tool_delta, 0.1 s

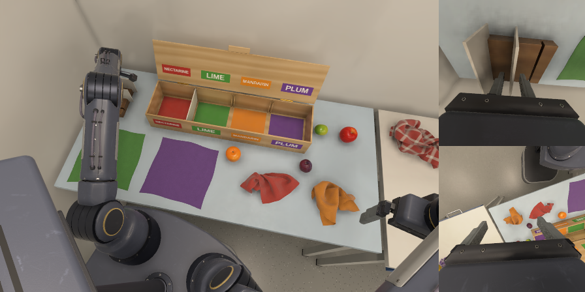R 342 531 69, 0 100 0, -90 0 44, 110. L -469 933 712, -33 94 7, -19 0 -98, 32. Base. Camera 1003, 0 90 43, 100 0 0

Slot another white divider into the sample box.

R500500500500500500500 L500500500500500500468 B500500500
